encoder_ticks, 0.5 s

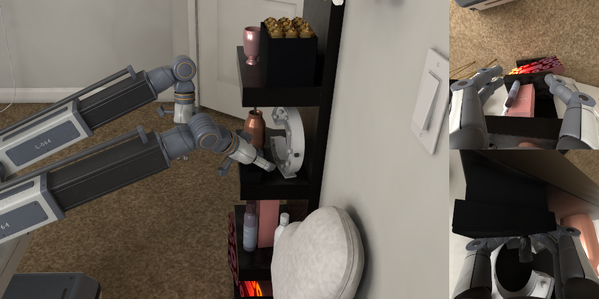R joints -17 106 233 16 -57 -107, 810 120 318, 65 44 -62, -54 84 4, 23, tips 0 -23 145, 12 19 146, -12 15 146. L joints 13 113 180 9 -114 -111, 592 256 279, 0 -15 -99, 21 97 -15, 69, tips 0 44 145, 12 -43 146, -12 -42 147. Torso joints 186. Camera 677 -922 967, 2 86 -50, 100 -2 0
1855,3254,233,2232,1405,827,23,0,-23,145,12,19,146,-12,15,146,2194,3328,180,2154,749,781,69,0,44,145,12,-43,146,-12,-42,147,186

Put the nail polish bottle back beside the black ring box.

1855,3253,233,2231,1404,828,31,0,-28,146,12,24,146,-12,20,147,2194,3328,181,2154,749,781,70,0,44,145,12,-43,146,-12,-43,146,186
